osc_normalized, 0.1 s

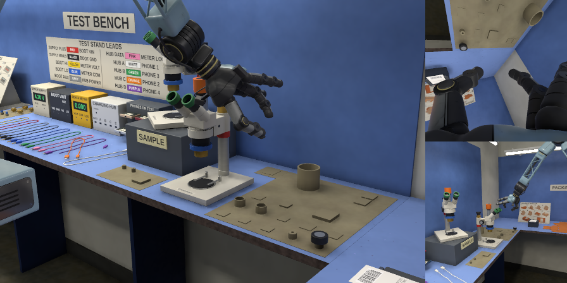R 743 -243 284, 47 -51 -72, 88 24 41, 54, tips 0 -40 175, 30 125 157, 0 38 178, -30 124 157. Base. Camera -323 -855 599, 78 56 -29, 58 -82 -2

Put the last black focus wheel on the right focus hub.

[-0.025, -0.117, -0.119, -0.025, 0.059, 0.030, 0.28, 0.000, 0.000, 0.000, 0.000, 0.000, 0.000, 0.000, 0.000, 0.000, 0.000, 0.000, 0.000, 0.000, 0.000, 0.000]
